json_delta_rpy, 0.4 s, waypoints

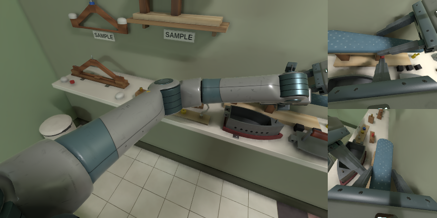R 831 -202 956, 17 71 -68, 98 -3 21, 71. L 766 -204 925, 70 -24 -67, -4 -95 31, 0. Base. Camera 133 32 1323, 70 30 -65, 39 -92 0

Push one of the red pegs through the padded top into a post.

{"right": {"position": {"x": 0.7, "y": -1.4, "z": -5.3}, "rotation": {"roll": -0.8, "pitch": 0.3, "yaw": 0.0}, "grip": 0.47}, "left": {"position": {"x": -3.3, "y": 1.6, "z": 0.8}, "rotation": {"roll": -0.2, "pitch": -0.6, "yaw": 0.4}}}
